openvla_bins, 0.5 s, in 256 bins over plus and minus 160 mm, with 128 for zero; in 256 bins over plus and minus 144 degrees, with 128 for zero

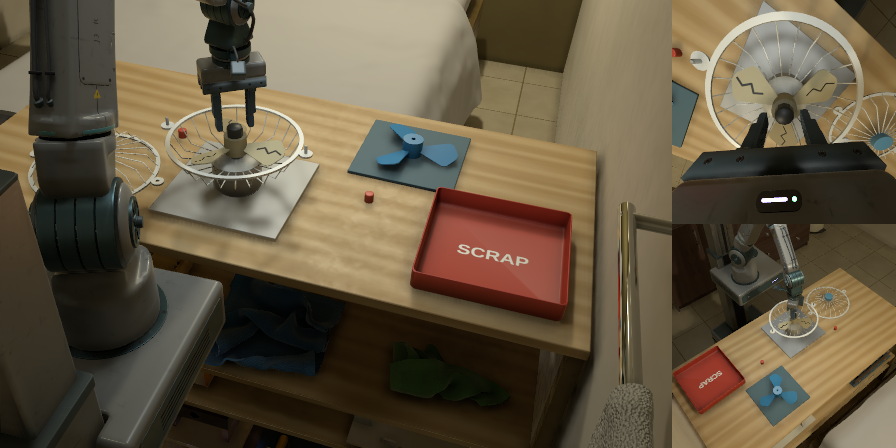R -183 -186 1268, -4 77 64, -94 19 -29, 46. Base. Camera 816, 4 -78 -63

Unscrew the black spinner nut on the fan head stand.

128 134 133 128 128 128 14 128 128 128
